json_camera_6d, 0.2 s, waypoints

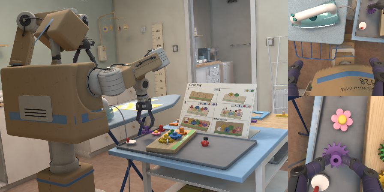R 14 163 1642, 13 96 26, 88 1 -48, 16, tips 0 -17 145, 0 15 146. L -302 -141 1562, 7 99 15, 86 2 -51, 126, tips 0 75 146, 0 -74 147. Base. Camera 489, -7 -99 -15
{"right": {"position": [0.014, 0.163, 1.642], "rotation": [0.458, -0.291, 0.840, 0.880, 0.010, -0.476], "gripper": 0.016, "thumb": [0.000, -0.017, 0.145], "index": [0.000, 0.015, 0.146]}, "left": {"position": [-0.302, -0.141, 1.562], "rotation": [0.507, -0.169, 0.845, 0.859, 0.018, -0.512], "gripper": 0.126, "thumb": [0.000, 0.075, 0.146], "index": [0.000, -0.074, 0.147]}, "base": [0.000, 0.000, 0.000]}

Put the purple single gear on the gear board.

{"right": {"position": [0.059, 0.137, 1.643], "rotation": [0.510, -0.289, 0.810, 0.849, 0.021, -0.527], "gripper": 0.001, "thumb": [0.000, -0.008, 0.143], "index": [0.000, 0.002, 0.142]}, "left": {"position": [-0.302, -0.141, 1.562], "rotation": [0.507, -0.170, 0.845, 0.859, 0.020, -0.512], "gripper": 0.126, "thumb": [0.000, 0.075, 0.146], "index": [0.000, -0.074, 0.147]}, "base": [0.000, 0.000, 0.000]}
